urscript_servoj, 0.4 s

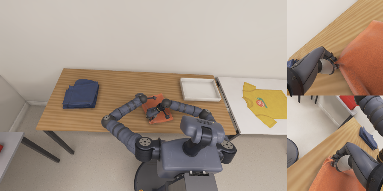R joints 66 7 -78 93 81 -65 -24, 400 154 46, 0 0 -100, -23 97 0, 1, tips 13 33 125, 21 50 125, 2 50 126, -13 48 122, -27 49 109. L joints 62 50 -73 104 37 -73 66, 592 235 28, 2 0 -100, -99 -16 -2, 0, tips 17 -41 124, 20 -58 126, 2 -49 126, -13 -47 122, -28 -49 109. Torso joints 626. Base. Camera -177 284 1152, 60 -5 -80, 1 -100 7
servoj([1.1538, 0.1202, -1.3540, 1.6213, 1.4093, -1.1416, -0.4165]) # right
rq_move(251) # right
set_thumb([0.013, 0.033, 0.125]) # right
set_index([0.021, 0.050, 0.125]) # right
set_middle([0.002, 0.050, 0.126]) # right
set_ring([-0.013, 0.048, 0.122]) # right
set_little([-0.027, 0.049, 0.109]) # right
servoj([1.0901, 0.8653, -1.2665, 1.8195, 0.6545, -1.2754, 1.1601]) # left
rq_move(255) # left
set_thumb([0.017, -0.041, 0.124]) # left
set_index([0.020, -0.058, 0.126]) # left
set_middle([0.002, -0.049, 0.126]) # left
set_ring([-0.013, -0.047, 0.122]) # left
set_little([-0.028, -0.049, 0.109]) # left
set_torso([0.626])
set_base([0.000, 0.000, 0.0000])

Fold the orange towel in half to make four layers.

servoj([1.1947, 0.1359, -1.3168, 1.6537, 1.4466, -1.1853, -0.3932]) # right
rq_move(255) # right
set_thumb([0.020, 0.076, 0.103]) # right
set_index([0.018, 0.026, 0.113]) # right
set_middle([0.005, 0.039, 0.120]) # right
set_ring([-0.013, 0.047, 0.122]) # right
servoj([1.1501, 0.8424, -1.2319, 1.8390, 0.7089, -1.3626, 1.1395]) # left
set_thumb([0.020, -0.077, 0.103]) # left
set_index([0.019, -0.035, 0.115]) # left
set_middle([0.005, -0.038, 0.120]) # left
set_ring([-0.013, -0.048, 0.122]) # left
set_little([-0.028, -0.050, 0.109]) # left
